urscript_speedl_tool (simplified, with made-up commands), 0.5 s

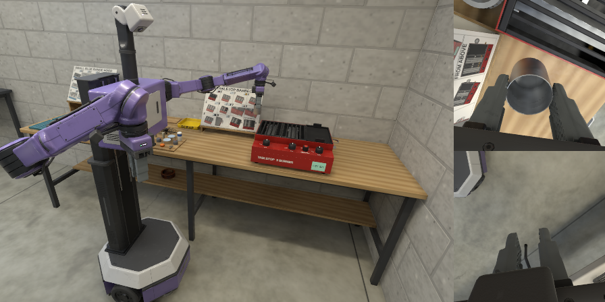R -227 367 591, 0 100 0, 67 0 -74, 24. L 214 415 1545, 0 100 0, -3 0 -100, 48. Base. Camera 682, 2 43 90, 100 -4 0

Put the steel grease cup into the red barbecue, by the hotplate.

right: speedl(in_tool([-0.003, 0.000, 0.000, 0.00, 0.00, 0.00]), a=5)
right: rq_move(190)
left: speedl(in_tool([0.001, 0.003, 0.001, 0.00, 0.00, 0.00]), a=5)
left: rq_move(136)
set_base([0.001, 0.000, -0.335])
